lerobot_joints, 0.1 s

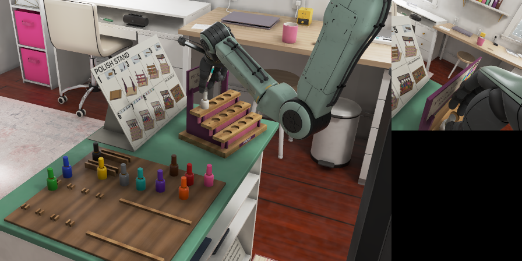R joints 52 9 107 -29 -84 63, 352 -493 204, 21 -16 -96, -44 -90 6, 22, tips 19 36 149, 31 77 150, 8 76 150, -13 48 79. Torso joints 706. Base. Camera 480 900 803, -6 -87 -48, -100 6 2
{"j1.pos": 52.1, "j2.pos": 9.3, "j3.pos": 106.6, "j4.pos": -29.4, "j5.pos": -84.3, "j6.pos": 63.4, "grip.pos": 19, "thumb_x.pos": 19.4, "thumb_y.pos": 35.8, "thumb_z.pos": 148.7, "index_x.pos": 31.0, "index_y.pos": 76.9, "index_z.pos": 150.3, "middle_x.pos": 7.8, "middle_y.pos": 76.2, "middle_z.pos": 149.8, "ring_x.pos": -13.3, "ring_y.pos": 48.5, "ring_z.pos": 78.5, "t1.pos": 705.9, "forward.pos": 0.0, "left.pos": 0.0, "turn_left.pos": 0.0}

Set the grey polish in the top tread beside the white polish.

{"j1.pos": 49.9, "j2.pos": 8.1, "j3.pos": 109.6, "j4.pos": -28.4, "j5.pos": -85.8, "j6.pos": 61.7, "grip.pos": 19, "thumb_x.pos": 19.5, "thumb_y.pos": 35.5, "thumb_z.pos": 148.7, "index_x.pos": 30.9, "index_y.pos": 76.3, "index_z.pos": 150.3, "middle_x.pos": 7.7, "middle_y.pos": 75.8, "middle_z.pos": 149.7, "ring_x.pos": -13.4, "ring_y.pos": 48.5, "ring_z.pos": 78.8, "t1.pos": 705.8, "forward.pos": 0.0, "left.pos": 0.0, "turn_left.pos": 0.0}
